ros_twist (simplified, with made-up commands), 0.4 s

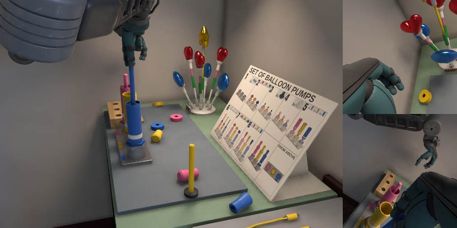R 396 -60 1094, -3 3 -100, 2 100 3, 4, tips 14 35 124, 24 53 126, 6 56 125, -10 43 56. L 477 350 1015, 0 -1 -100, -81 -58 1, 56, tips 15 -11 125, 23 -82 126, 6 -83 125, -10 -40 66. Base. Camera 280 -912 1285, 25 89 -38, 96 -27 -1

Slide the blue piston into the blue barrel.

right_twist: {linear: {x: 0.000, y: 0.000, z: -0.114}, angular: {x: 0.00, y: 0.00, z: 0.00}}
right_gripper: {position: 0.000}
right_thumb: {thumb_x: 0.000, thumb_y: 0.000, thumb_z: 0.000}
right_index: {index_x: 0.000, index_y: 0.000, index_z: 0.000}
right_middle: {middle_x: 0.000, middle_y: 0.000, middle_z: 0.000}
right_ring: {ring_x: 0.000, ring_y: 0.000, ring_z: 0.000}
left_twist: {linear: {x: 0.000, y: 0.000, z: 0.000}, angular: {x: 0.00, y: 0.00, z: 0.00}}
left_gripper: {position: 0.057}
left_thumb: {thumb_x: 0.000, thumb_y: 0.000, thumb_z: 0.000}
left_index: {index_x: 0.000, index_y: 0.000, index_z: 0.000}
left_middle: {middle_x: 0.000, middle_y: 0.000, middle_z: 0.000}
left_ring: {ring_x: 0.000, ring_y: 0.000, ring_z: 0.000}
cmd_vel: {linear: {x: 0.000, y: 0.000}, angular: {z: 0.000}}
